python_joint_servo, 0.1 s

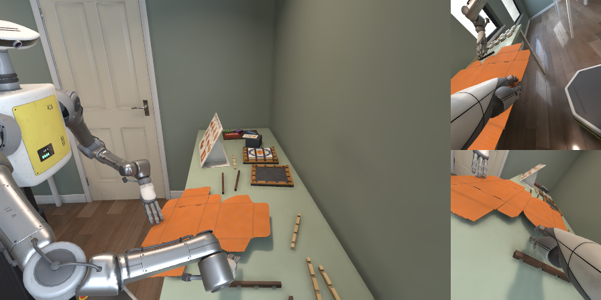R joints 39 38 -44 67 89 -56 -60, 673 -253 795, 1 3 -100, 31 95 3, 40, tips 30 105 101, 29 155 104, 5 166 110, -19 156 105. L joints -12 42 -34 124 39 -57 -25, 339 227 761, -4 7 -100, -45 89 8, 40, tips 30 -105 101, 29 -154 104, 4 -166 110, -19 -157 105. Torso joints 836. Base. Camera 651 -824 1524, 7 92 -39, 100 -9 -2
right.servo_j([0.683, 0.669, -0.762, 1.169, 1.548, -0.983, -1.048])
right.gripper.move(0.040)
right.move_thumb(0.030, 0.105, 0.101)
right.move_index(0.029, 0.155, 0.104)
right.move_middle(0.005, 0.166, 0.110)
right.move_ring(-0.019, 0.156, 0.105)
left.servo_j([-0.211, 0.736, -0.601, 2.163, 0.672, -1.001, -0.432])
left.gripper.move(0.040)
left.move_thumb(0.030, -0.105, 0.101)
left.move_index(0.029, -0.154, 0.104)
left.move_middle(0.004, -0.166, 0.110)
left.move_ring(-0.019, -0.157, 0.105)
torso.move(0.836)
base.move(0.000, 0.000, 0.000)

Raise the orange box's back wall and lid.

right.servo_j([0.676, 0.586, -0.706, 1.046, 1.629, -0.958, -1.199])
right.move_thumb(0.031, 0.104, 0.102)
right.move_index(0.029, 0.156, 0.104)
right.move_ring(-0.020, 0.157, 0.105)
left.servo_j([-0.209, 0.735, -0.603, 2.161, 0.671, -1.003, -0.432])
left.gripper.move(0.039)
left.move_thumb(0.031, -0.105, 0.102)
left.move_index(0.029, -0.155, 0.104)
left.move_middle(0.005, -0.166, 0.109)
